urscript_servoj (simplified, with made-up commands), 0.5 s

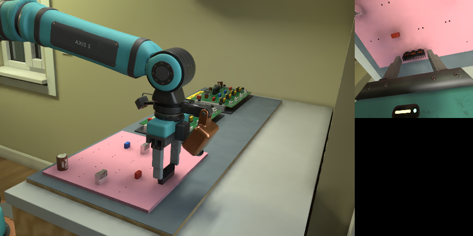R joints 3 9 91 0 79 5, 752 -38 53, 0 0 -100, 15 99 0, 68. Camera 975 -674 409, -29 90 -33, 95 32 5
servoj([0.0548, 0.1654, 1.5948, 0.0005, 1.3802, 0.0914])
rq_move(97)

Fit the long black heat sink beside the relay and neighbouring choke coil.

servoj([0.0548, 0.1680, 1.6166, 0.0005, 1.3551, 0.0914])
